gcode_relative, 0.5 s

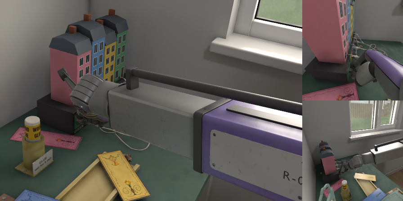R 794 -265 43, 58 -1 -81, -11 -99 -6, 0, tips 8 46 117, 15 65 123, 7 33 70, -8 29 64, -17 31 57. Base. Camera 268 383 551, 40 -79 -46, -86 -50 11

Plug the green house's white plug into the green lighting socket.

G91 G1 X-5.7 Y-3.4 Z1.5 A-0.2 B0.2 C-0.1 S0.0
M100 (thumb) -3.4 -12.6 9.5
M100 (index) -4.9 16.3 11.9
M100 (base) 0.2 0.0 0.0
